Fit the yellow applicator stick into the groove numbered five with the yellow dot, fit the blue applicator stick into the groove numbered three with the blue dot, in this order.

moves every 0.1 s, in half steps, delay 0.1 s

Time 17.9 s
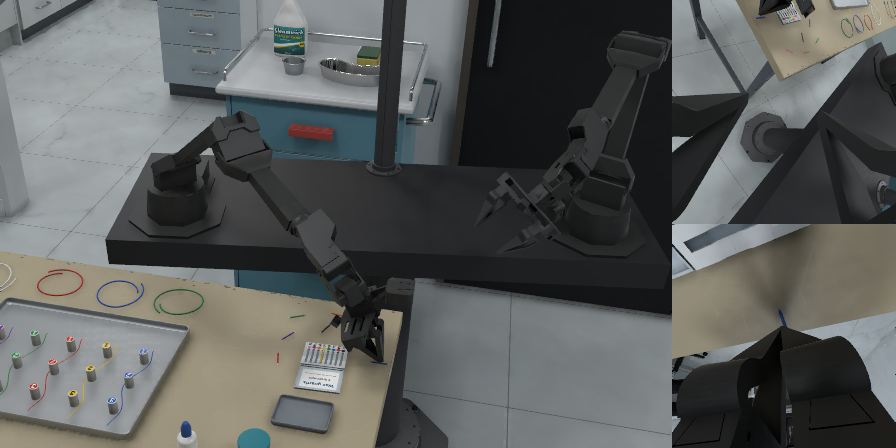C532 R523744516543590495518497598000 L573705559429569486445458572066

hold
R509474495495500496512
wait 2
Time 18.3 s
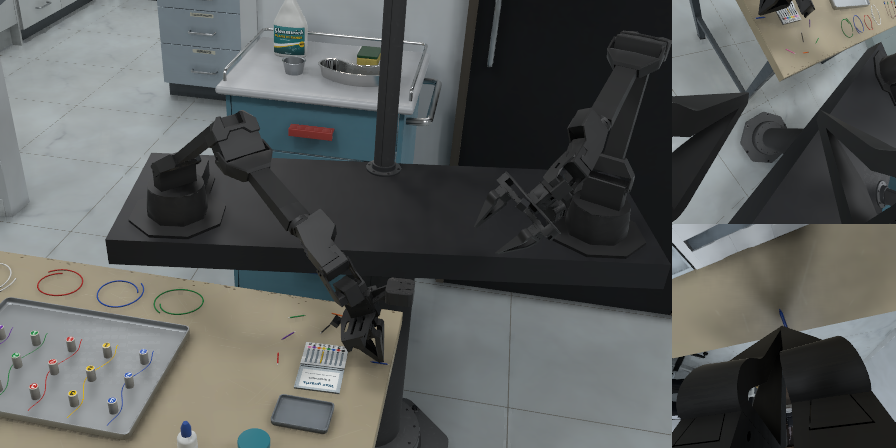C532 R523744516543590495519497598012 L573705559429569486445458572066

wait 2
R509478500
R509482504
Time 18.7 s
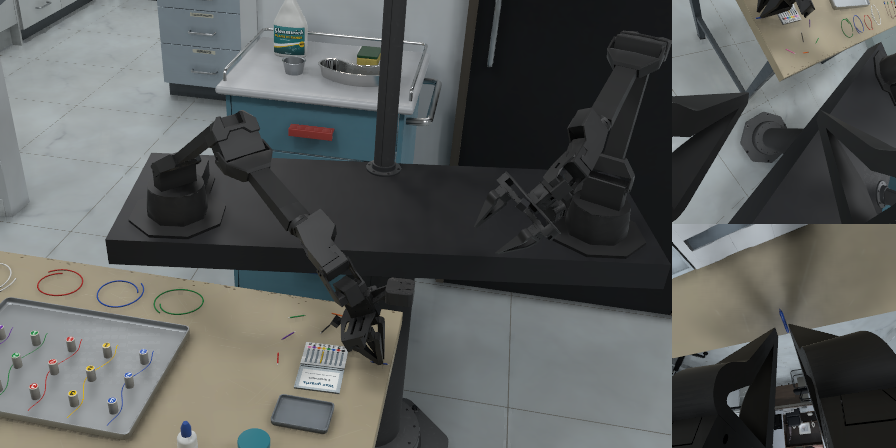C532 R523744516543590495519497598012 L573705559429569486445458572066

R510486506
R511484503
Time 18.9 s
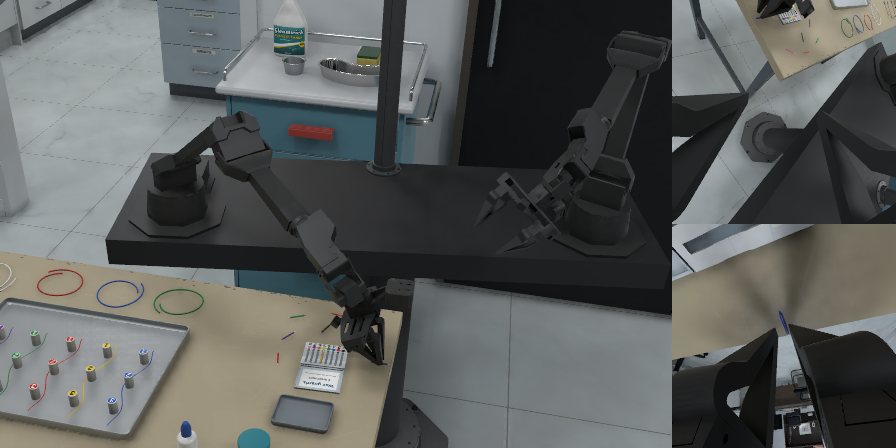C532 R523746516543590495519497598012 L573705559429569486445458572066

hold
hold
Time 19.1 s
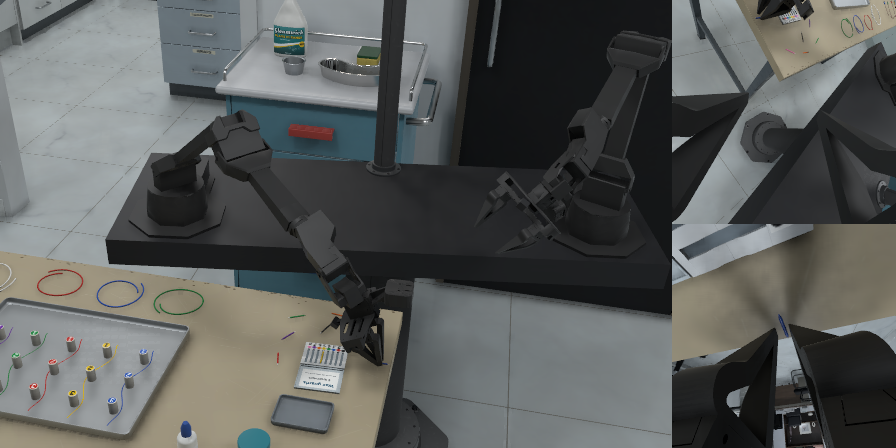C532 R523745516543590495519497598012 L573705559429569486445458572066

R514478501
R516472500497500495500
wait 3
R515472498494500494495
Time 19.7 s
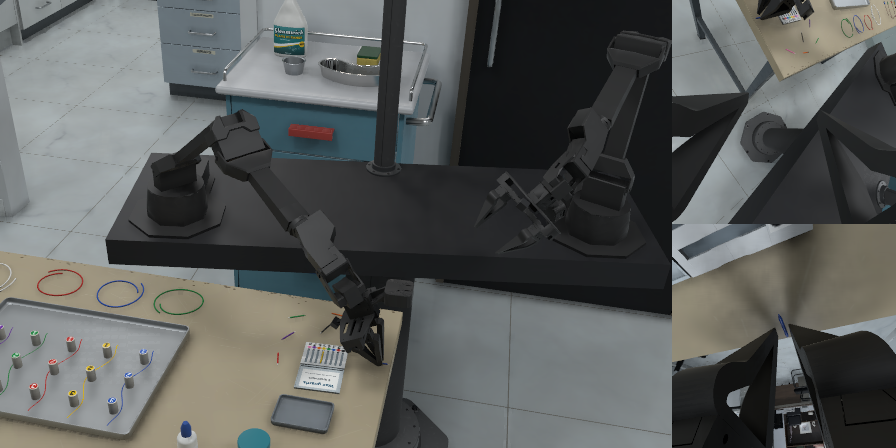C532 R523745516543590495519497598012 L573705559429569486445458572066

hold
R511472496
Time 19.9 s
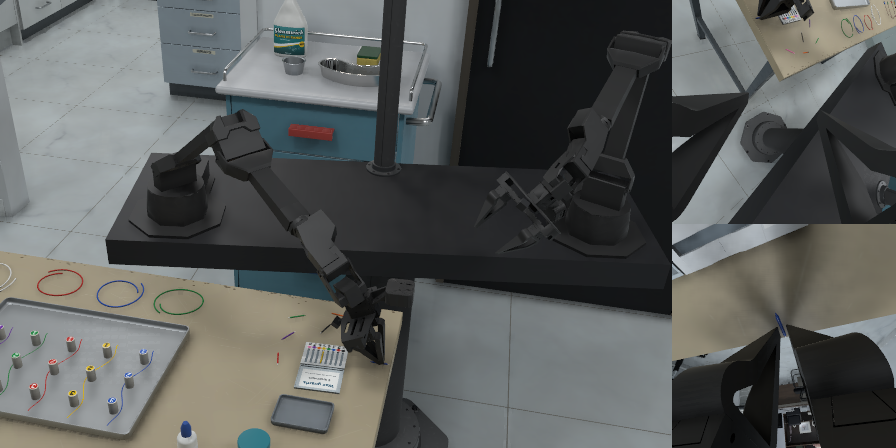C532 R524746517544590494519497598004 L573705559429569486445458572066

hold
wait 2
R510472497495498496495
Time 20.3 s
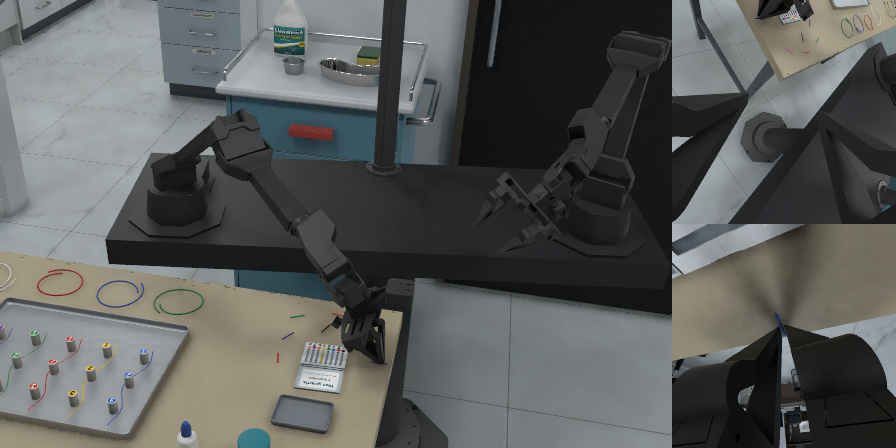C532 R524746517544590494519497598005 L573705559429569486445458572066

hold
hold
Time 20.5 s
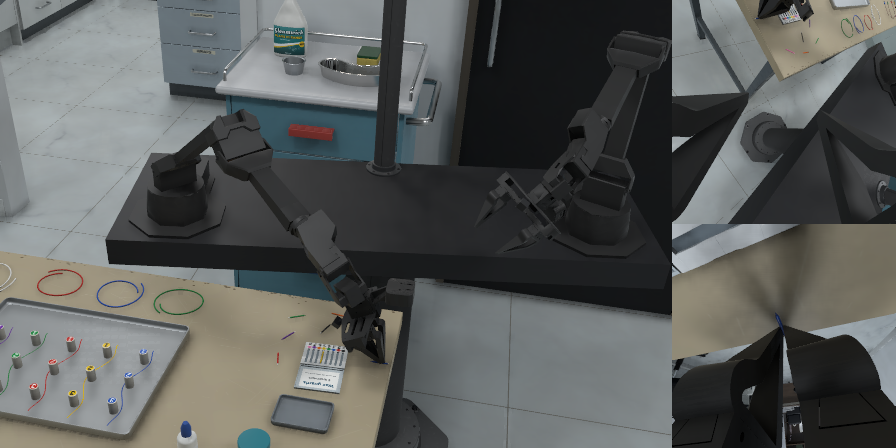C532 R524745517544590494519497598002 L573705559429569486445458572066

R509472495
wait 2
R514446492493500492500
R516422488490502490500
R514410488488514491500
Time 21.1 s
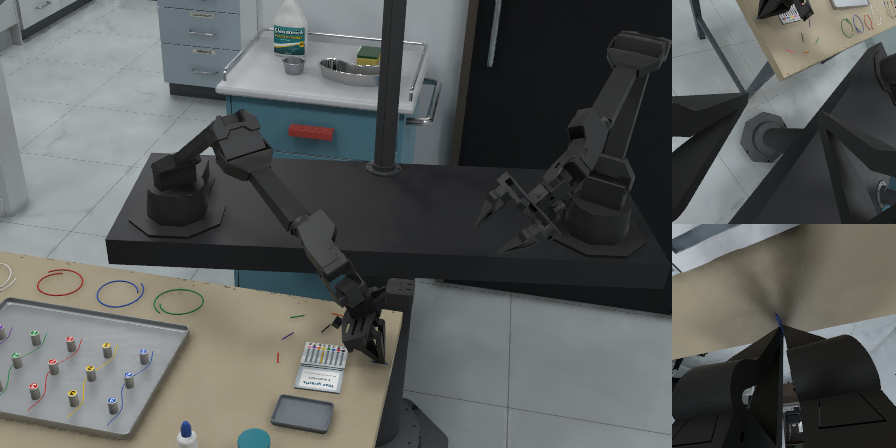C532 R524745517544590494519497598002 L573705559429569486445458572066

R506404487489530493500
R494410490488552495500
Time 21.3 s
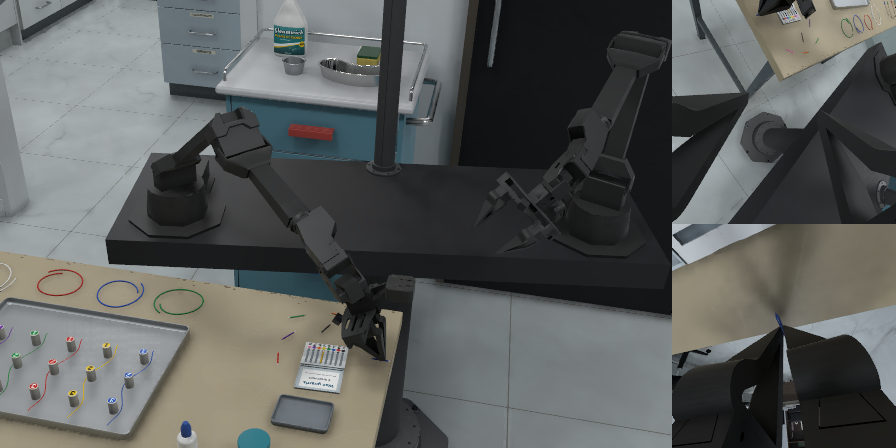C532 R524741516544589490526498597002 L573705559429569486445458572066

R479420496490566499500
R465426499490576499500
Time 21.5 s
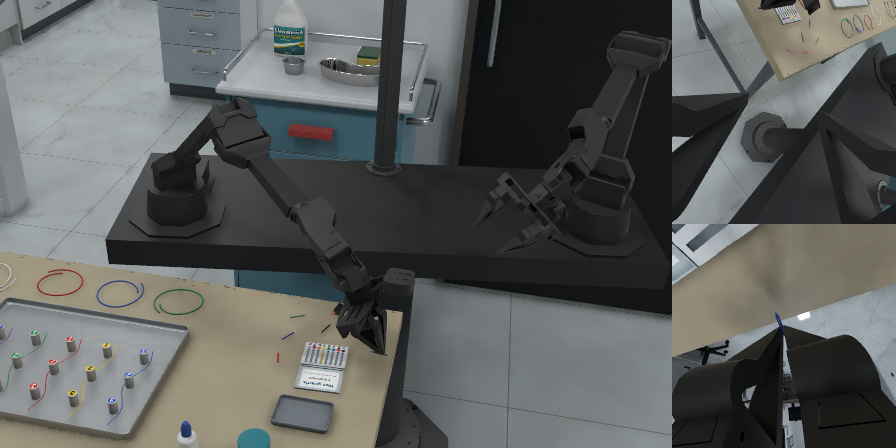C532 R522739516541590482543498590002 L573705559429569486445458572066

R455432502489578501500
R448440502489578501500
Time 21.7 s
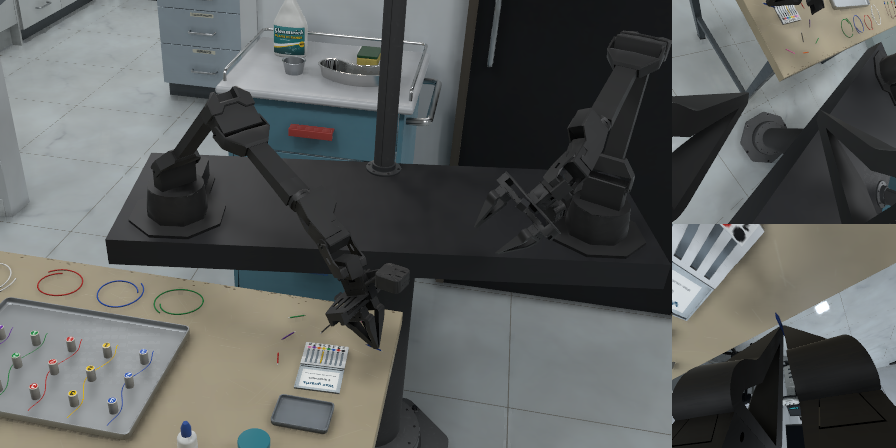C532 R518737517534590473563499577002 L573705559429569486445458572066

R441450501489576501500
R439460502489576501500
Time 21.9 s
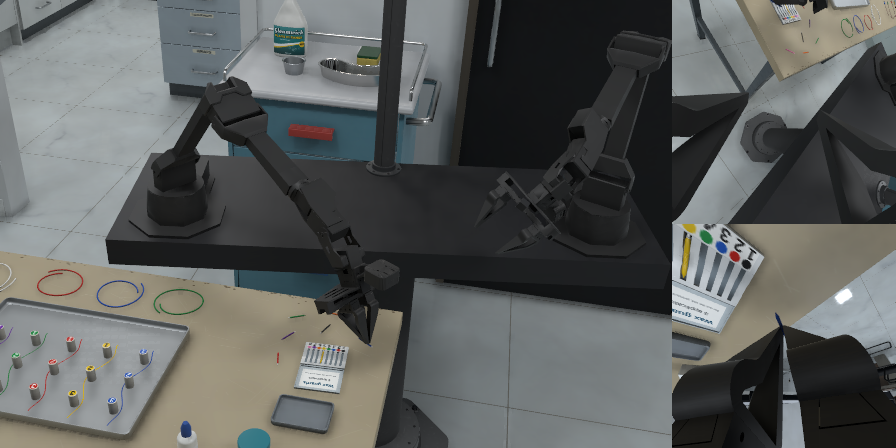C532 R513736518525591466580500560002 L573705559429569486445458572066

R440468500492576502500
R442476499492578502500
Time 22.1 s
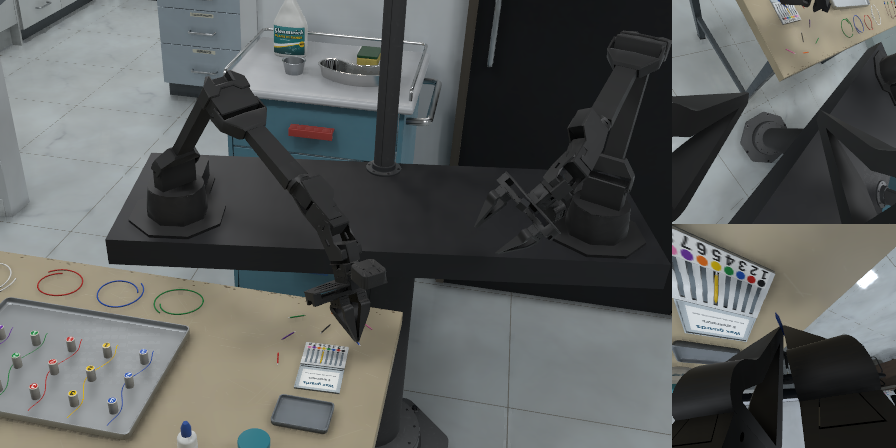C532 R508736518515591461592502540002 L573705559429569486445458572066

R448482497495576503500
R458486494494570501500
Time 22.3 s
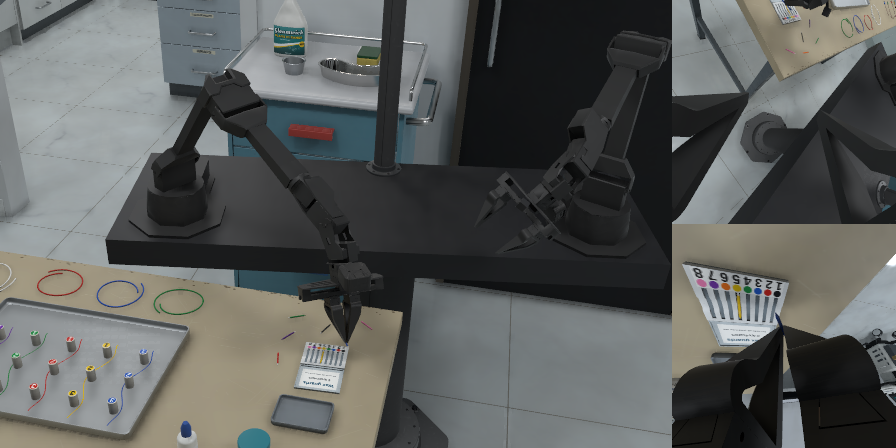C532 R503737518505591459598503518002 L573705559429569486445458572066

R469492495497562502500
R482498492497548502500
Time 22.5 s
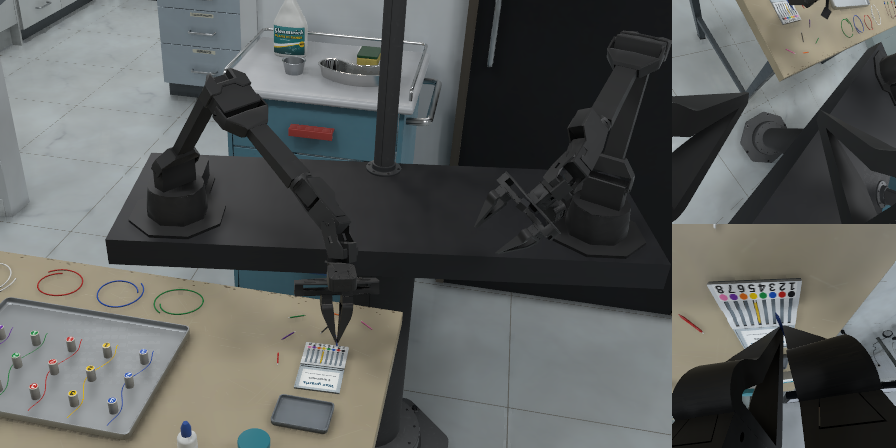C532 R499738518496591458600503498002 L573705559429569486445458572066

R492502493498536501500
R501496493497522499500
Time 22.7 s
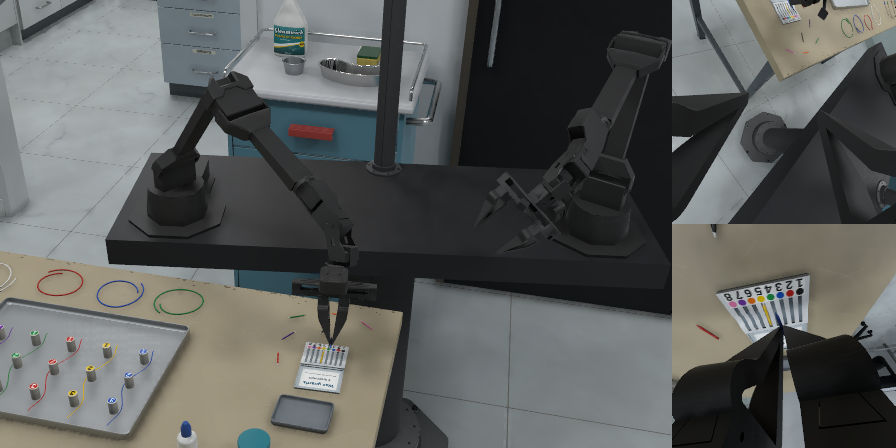C532 R497739518490591459599505486002 L573705559429569486445458572066

hold
hold
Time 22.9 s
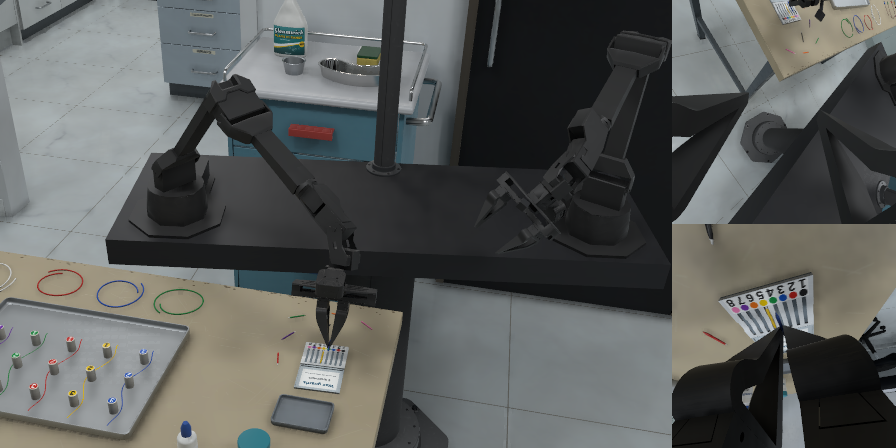C532 R497740518488591460598505481002 L573705559429569486445458572066

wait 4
R510490490494498497500
R512496484493498495500
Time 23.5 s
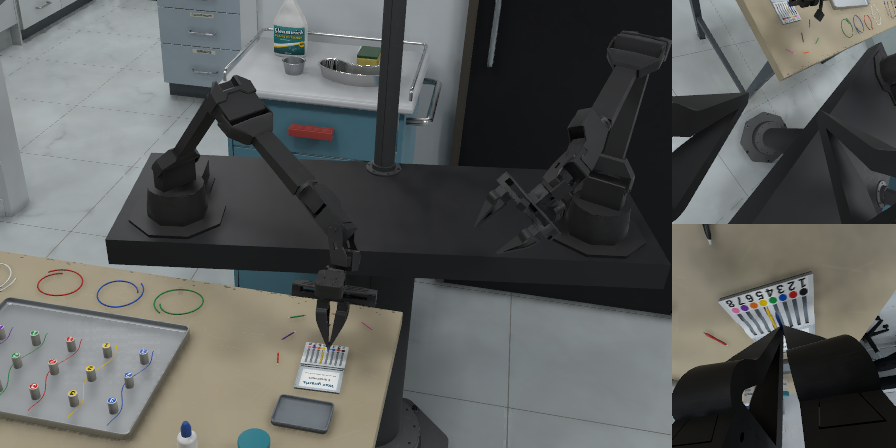C532 R497740518488591460598505481002 L573705559429569486445458572066

R512500481
R510502481
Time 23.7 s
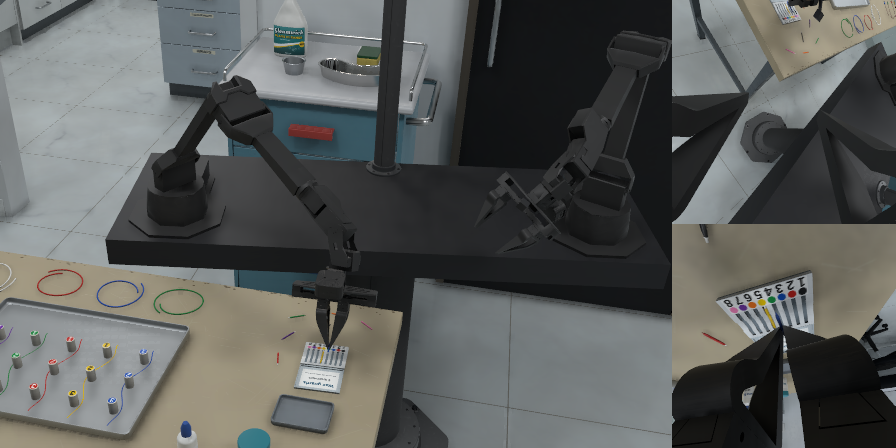C532 R497741517489590459598504482002 L573705559429569486445458572066

R510498481
R507492480
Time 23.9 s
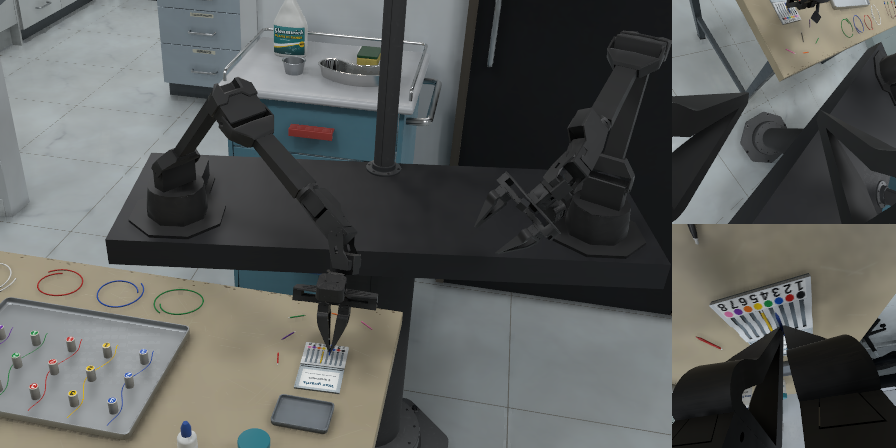C532 R498742517489590459598504482002 L573705559429569486445458572066

R505490481
R506488483
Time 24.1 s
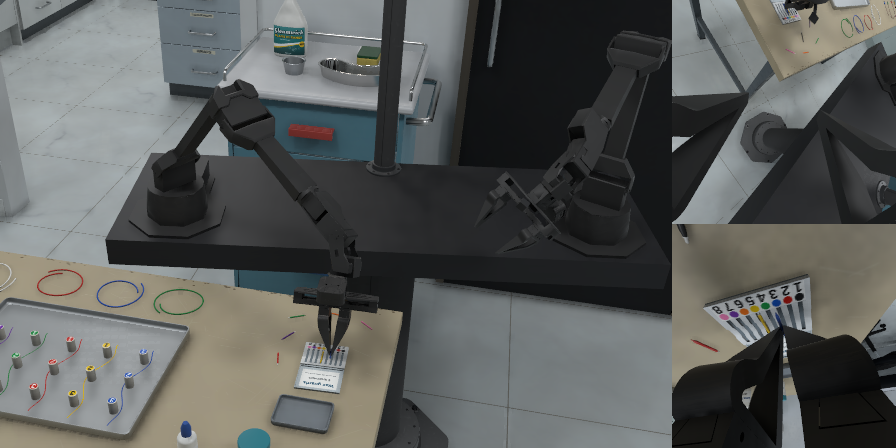C532 R498743516489590459598504482002 L573705559429569486445458572066

hold
R506484487
